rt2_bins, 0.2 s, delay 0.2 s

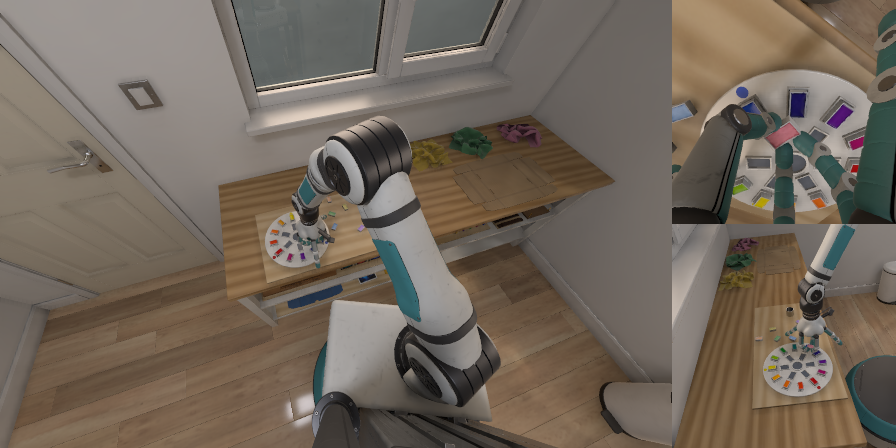R 448 324 67, 0 0 -100, -1 100 0, 19, tips 0 -18 146, 106 -34 135, 10 14 147, -10 15 147, -109 -35 133. Camera 11 195 886, 54 5 -84, 9 -100 0

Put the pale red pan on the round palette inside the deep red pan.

0 127 148 128 129 127 100 229 128 128 128 128 128 128 128 128 128 128 128 128 128 128 128
